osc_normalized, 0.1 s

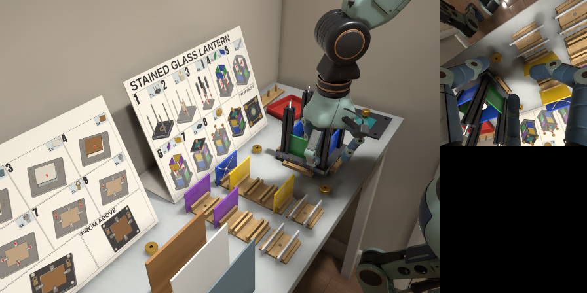R 269 135 925, 0 -2 -100, 94 34 0, 56, tips 0 -45 146, 27 15 134, -28 16 135. Base. Camera 158 774 1396, 39 -71 -58, -89 -46 -3

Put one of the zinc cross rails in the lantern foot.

[-0.003, 0.034, -0.033, -0.003, -0.003, -0.109, 0.47, 0.000, 0.021, -0.020, -0.021, -0.013, -0.001, 0.013, -0.011, 0.000, 0.000, 0.000, 0.000]
